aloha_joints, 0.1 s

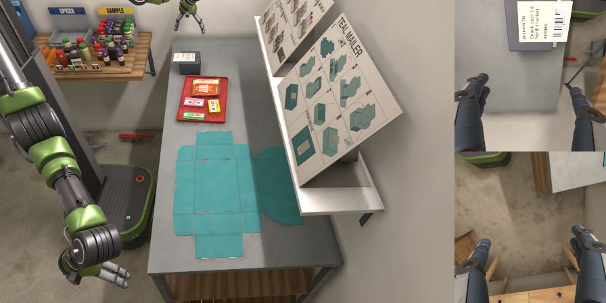R joints 50 36 51 -32 -112 -55, 392 -671 994, 0 0 -100, 100 0 0, 126, tips 0 -75 146, 12 74 147, -12 74 147. L joints 43 37 49 -29 -115 -48, 449 626 994, 0 0 -100, -100 0 0, 126, tips 0 75 145, 12 -74 147, -12 -74 147. Torso joints 812. Base. Camera 727 -894 1806, -2 64 -77, 100 6 2
[0.745, 0.651, 0.852, -0.501, -2.004, -0.841, 1.00, 0.000, 0.075, 0.145, 0.012, -0.074, 0.147, -0.012, -0.074, 0.147, 0.870, 0.625, 0.894, -0.558, -1.955, -0.966, 1.00, 0.000, -0.075, 0.146, 0.012, 0.074, 0.147, -0.012, 0.074, 0.147, 0.812, 0.000, 0.000, 0.000]

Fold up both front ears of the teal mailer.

[0.746, 0.651, 0.852, -0.502, -2.004, -0.841, 1.00, 0.000, 0.075, 0.145, 0.012, -0.074, 0.147, -0.012, -0.074, 0.147, 0.870, 0.625, 0.893, -0.558, -1.955, -0.966, 1.00, 0.000, -0.075, 0.146, 0.012, 0.074, 0.147, -0.012, 0.074, 0.147, 0.812, 0.020, -0.053, 0.021]
